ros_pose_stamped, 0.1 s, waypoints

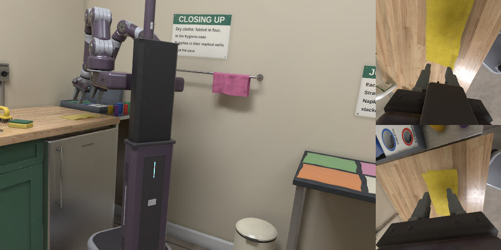R 499 47 1032, 33 18 -93, -82 -43 -37, 41. L 420 188 1030, 32 17 -93, -83 -42 -36, 39. Base. Camera -1432 775 1270, 78 -61 -18, -60 -80 9
right_pose: {position: {x: 0.4987, y: 0.0471, z: 1.0317}, orientation: {x: -0.842, y: 0.506, z: -0.096, w: 0.162}}
right_gripper: {position: 0.0410}
left_pose: {position: {x: 0.4199, y: 0.1879, z: 1.0299}, orientation: {x: -0.838, y: 0.513, z: -0.094, w: 0.160}}
left_gripper: {position: 0.0386}
base: {forward: 0.0000, left: 0.0000, turn_left: 0.000}

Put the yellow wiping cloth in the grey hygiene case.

right_pose: {position: {x: 0.4904, y: 0.0354, z: 1.0377}, orientation: {x: -0.840, y: 0.507, z: -0.097, w: 0.168}}
left_pose: {position: {x: 0.4228, y: 0.1855, z: 1.0300}, orientation: {x: -0.858, y: 0.483, z: -0.094, w: 0.147}}
left_gripper: {position: 0.0456}
base: {forward: -0.0001, left: 0.0001, turn_left: 0.001}
